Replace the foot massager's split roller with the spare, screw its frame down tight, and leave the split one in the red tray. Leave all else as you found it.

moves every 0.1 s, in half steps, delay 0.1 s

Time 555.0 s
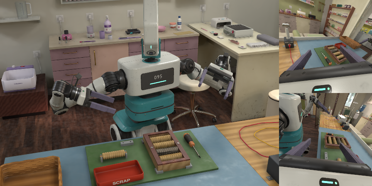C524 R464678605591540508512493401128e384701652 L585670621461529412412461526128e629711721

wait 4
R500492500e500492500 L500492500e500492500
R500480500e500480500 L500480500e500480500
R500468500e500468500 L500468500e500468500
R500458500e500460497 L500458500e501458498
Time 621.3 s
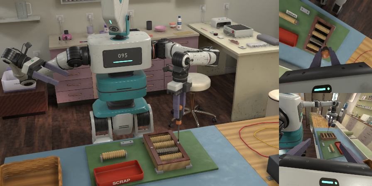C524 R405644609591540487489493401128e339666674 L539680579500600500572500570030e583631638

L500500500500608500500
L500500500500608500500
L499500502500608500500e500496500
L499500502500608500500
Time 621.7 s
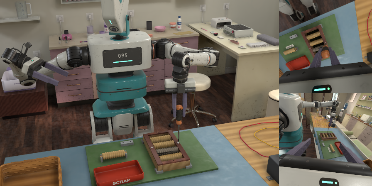C524 R405644609591540487489493401128e339666674 L539680579500600500600500494030e582632637

L500498500500608500500
L500500500500608500500
L500500500500608500500
L502500501498608499500e500494500
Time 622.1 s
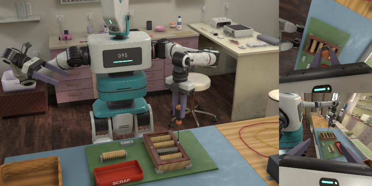C524 R405644609591540487489493401128e339666674 L539680579500600500570500429030e582632637

L502500501498608499500
L500500500500608500500
L501500498500608500500
L501500498500608500500e500496500
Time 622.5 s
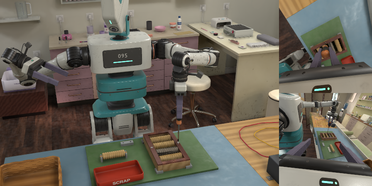C524 R405644609591540487489493401128e338666674 L539680579500600500485500401030e583632637

L502500501500608500500e504482505
L500500500500604500500
L500508500498576499500e502498501
L500518500500544500500e502504501
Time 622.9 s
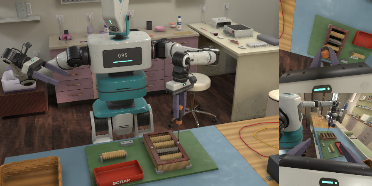C524 R405644609591540487489493401128e339666674 L539680579500600500419500441030e583630638

L502514501500520500500e502504501
Le500500500
hold
L503508500
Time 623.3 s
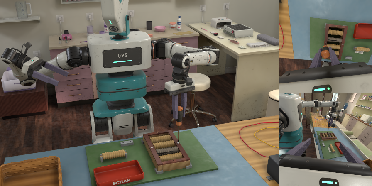C524 R405644609591540487489493401128e339666674 L539682579500600499412500453030e583630638

L503508500500492500500
L502508501500454500500
L500508500500414500500
L500508500502398501500
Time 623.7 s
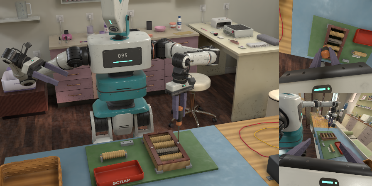C524 R405644609591540487489493401128e338666674 L539682579500600499425499434030e583630638

L500508500502394501500e500498500
L500508500500394500500e500496500
L500508500500394500500
L500508500502394501500
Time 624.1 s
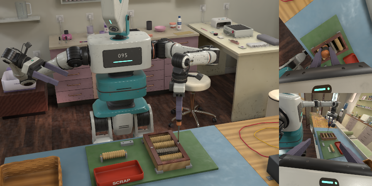C524 R405644609591540487489493401128e339666674 L539682579500600499494499400030e583630638

L500508500502394501500e500498500
L500508500500394500500e500496500
L500508500500394500500
L501508498502394501500
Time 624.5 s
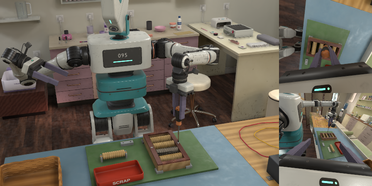C524 R405644609591540487489493401128e339666674 L539682579500600499567499426030e583629638

L501508498502392501500
L500508500500392500500e500498500
L500508500500394500500e500494500
L501508498500394500500e500498500
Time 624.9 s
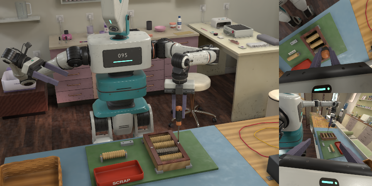C524 R405644609591540487489493401128e339666674 L539682579500600500600500497030e583629638

L501508498500402500500e500500500
L501508498500438500500e500502500
Le500500500
L500508500500494500500
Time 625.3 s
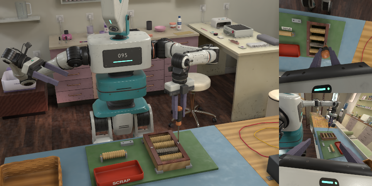C524 R405644609591540487489493401128e339666674 L539682579500600500586500551030e583628638

hold
hold
L501498498500506500500
L501490498500518500500
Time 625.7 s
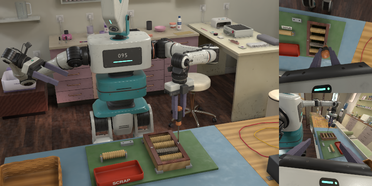C524 R405644609591540487489493401128e339666674 L539682579500600500586500551030e583628638

L500490500500548500500
L499494502500580500500
L499498502500596500500
L500500500500598500500e500500500
